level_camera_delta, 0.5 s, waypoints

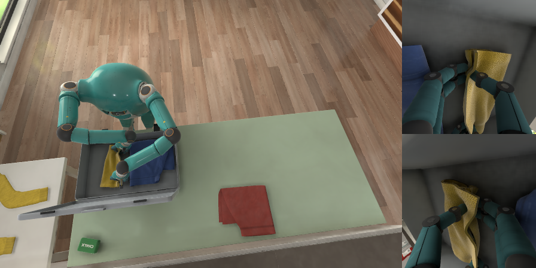R -530 1237 443, -56 82 -8, 82 57 9, 3, tips 0 -10 143, 12 10 144, -12 10 144. L -496 1236 259, -42 91 -7, -90 -42 -11, 0, tips 0 8 143, 12 -10 145, -12 -9 144. Base. Camera 1269, 0 91 42, 100 0 0

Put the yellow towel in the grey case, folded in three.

R499494500501500496497t500521488i500483492m500482492 L499495500501500499499t500480488i500519491m500516492 B500500500
